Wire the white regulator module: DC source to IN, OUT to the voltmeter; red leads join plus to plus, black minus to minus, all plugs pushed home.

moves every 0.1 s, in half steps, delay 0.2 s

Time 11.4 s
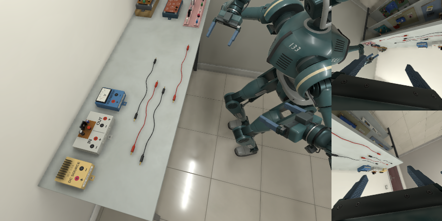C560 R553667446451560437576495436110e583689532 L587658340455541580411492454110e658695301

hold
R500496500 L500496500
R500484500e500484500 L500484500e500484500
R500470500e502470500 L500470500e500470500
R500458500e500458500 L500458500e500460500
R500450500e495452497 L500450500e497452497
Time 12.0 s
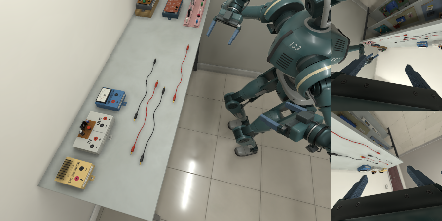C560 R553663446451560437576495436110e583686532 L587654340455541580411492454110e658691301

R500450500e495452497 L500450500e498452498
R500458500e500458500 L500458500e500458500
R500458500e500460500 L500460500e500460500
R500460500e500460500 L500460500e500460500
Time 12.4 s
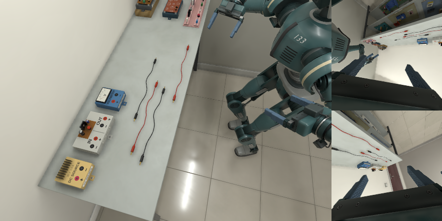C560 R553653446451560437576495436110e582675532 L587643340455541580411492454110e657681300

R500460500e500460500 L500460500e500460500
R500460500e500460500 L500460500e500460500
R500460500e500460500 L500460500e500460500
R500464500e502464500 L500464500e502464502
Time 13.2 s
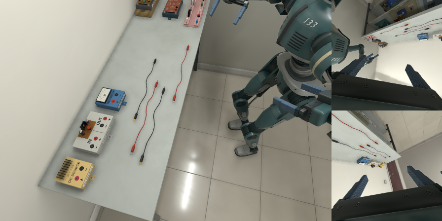C560 R554638446451560437576495436110e583660533 L588629340455541579411492454110e658665301

hold
hold
L500498500
B503502498
B510507495
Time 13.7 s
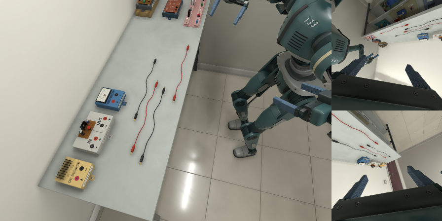C560 R553638446451560437576495436110e583660532 L587629340455541580411492454110e658666301

B518513491
B525518487
B532522484
B538526481
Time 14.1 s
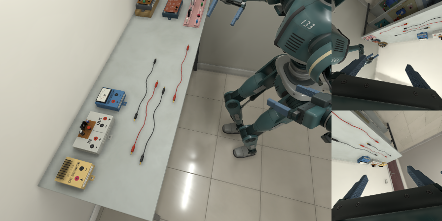C560 R547638443449560438575495434110e579660529 L579628336457541581410492457110e648666295

B543529478
B546531476
B548533475
B551534474
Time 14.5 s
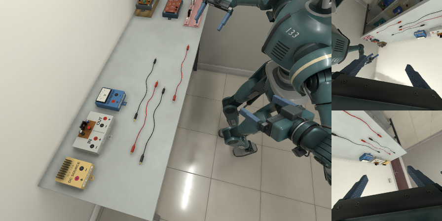C560 R531638436445560441570495429110e568660520 L555629327463541583408492463110e622666282

B551534474
B550534475
B547532476
B544530477
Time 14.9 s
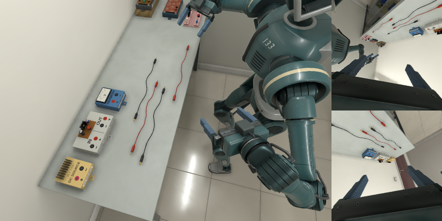C560 R510638430441560446564495423110e554660510 L525629319470541586405492470110e588666269

B539527480
B534524483
B527519486
B521514489
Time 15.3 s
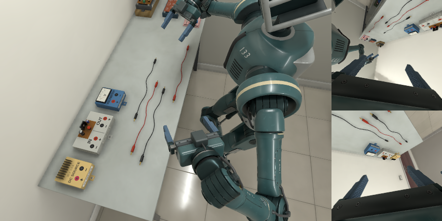C560 R493638425437560450559495420110e543660503 L502629314475541588403492476110e561666260

B513509492
B506504496
hold
B500500500
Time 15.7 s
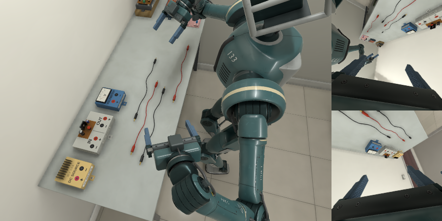C560 R487638424436560452557495418110e538660500 L493629313477541588403492479110e551666257

B501501500
B503502499
B504503498
B504503498
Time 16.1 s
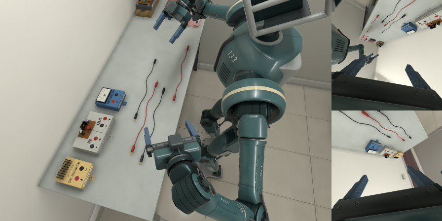C560 R487638424436560452557495418110e538660500 L493628313477541588403492479110e550666257

B505504498
B506504497
B506504497
B506504497
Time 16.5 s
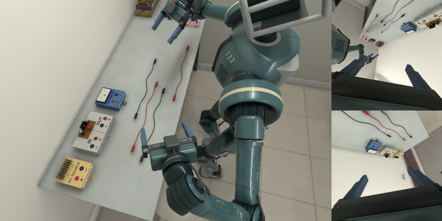C560 R485638424436560452556495418110e537660499 L490628312478541589402492480110e547666256

B507505496
B507505496
B507505496
B508506496
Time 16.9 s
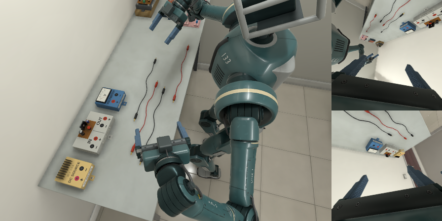C560 R482638423435560453555495417110e535660498 L485629312479541589402492481110e542666255

B508506496
B509506496
B509506496
B509506495
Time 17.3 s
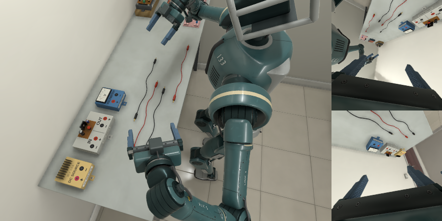C560 R479638423435560454554495416110e532660497 L481629311480541589402492482110e537666254

B508506495
B508506496
B508506496
B508506496
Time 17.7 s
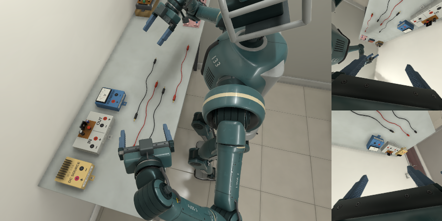C560 R475638422434560454553495416110e529660496 L475628311481541589402492483110e531666252

B508506496
B508505496
B507505496
B507505496
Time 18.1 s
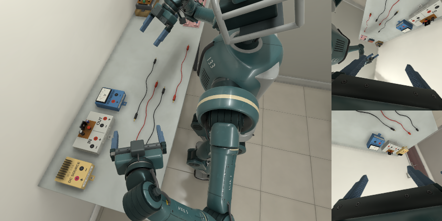C560 R472638422433560455552495415110e527660495 L471629310482541590402492484110e525666251

B507505497
B506504497
B505503497
B504503497
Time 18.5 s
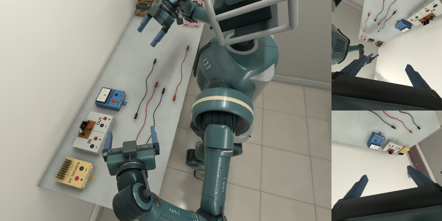C560 R469638421433560456551495414110e525660494 L466629310483541590401492485110e520666250

B504503498
B503503499
B503502499
hold
